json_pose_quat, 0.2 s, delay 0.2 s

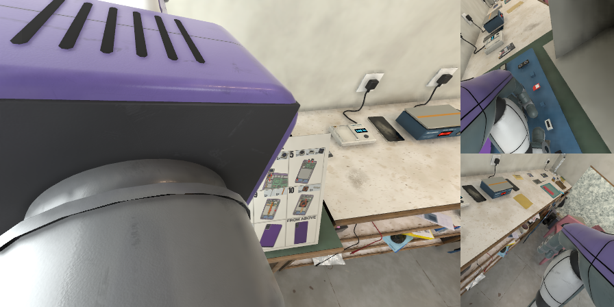R 355 -11 1265, 0 0 -100, 100 0 0, 96, tips 15 -12 123, 21 106 124, 4 106 125, -13 107 122. L 167 425 884, -2 -5 -100, -99 16 1, 8, tips 17 -29 106, 18 -62 108, 6 -44 74, -10 -40 65. Base. Head 70 50. Camera 66 73 1398, 22 61 -76, 94 -34 0
{"right": {"position": [0.355, -0.011, 1.265], "rotation": [0.001, -0.707, -0.707, -0.001], "gripper": 0.096, "thumb": [0.015, -0.012, 0.123], "index": [0.021, 0.106, 0.124], "middle": [0.004, 0.106, 0.125], "ring": [-0.013, 0.107, 0.122]}, "left": {"position": [0.167, 0.425, 0.884], "rotation": [0.022, 0.649, -0.760, 0.014], "gripper": 0.008, "thumb": [0.017, -0.029, 0.106], "index": [0.018, -0.062, 0.108], "middle": [0.006, -0.044, 0.074], "ring": [-0.010, -0.040, 0.065]}, "base": [0.000, 0.000, 0.000], "head": [1.226, 0.867]}

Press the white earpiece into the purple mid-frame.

{"right": {"position": [0.355, -0.011, 1.266]}, "left": {"position": [0.167, 0.425, 0.882], "gripper": 0.007, "thumb": [0.017, -0.031, 0.107], "index": [0.018, -0.063, 0.108], "ring": [-0.010, -0.040, 0.066]}}
